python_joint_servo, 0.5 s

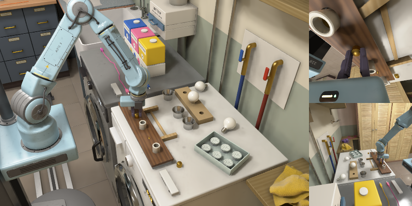R joints -25 39 -45 122 34 45 48, 476 -65 52, -1 0 -100, 93 -36 -1, 19. Torso joints 522. Base. Camera 134 -1005 883, 32 72 -61, 91 -41 0
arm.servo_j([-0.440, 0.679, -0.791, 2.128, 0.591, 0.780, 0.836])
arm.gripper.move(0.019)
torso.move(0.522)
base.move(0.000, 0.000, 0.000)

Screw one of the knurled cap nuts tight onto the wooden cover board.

arm.servo_j([-0.617, 0.848, -1.100, 2.157, 0.794, 1.007, 1.620])
arm.gripper.move(0.011)
